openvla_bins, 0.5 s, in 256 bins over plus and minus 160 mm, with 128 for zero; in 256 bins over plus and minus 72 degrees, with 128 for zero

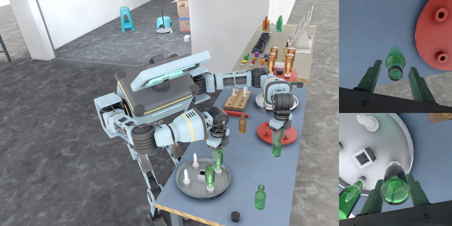R 220 190 1274, 11 83 54, 64 -48 61, 40. L 520 121 1358, 10 84 54, 78 -40 48, 50. Base. Camera 995, -11 -83 -54

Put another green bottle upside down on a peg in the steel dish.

128 126 127 128 128 128 140 128 126 127 128 128 128 1 128 128 128
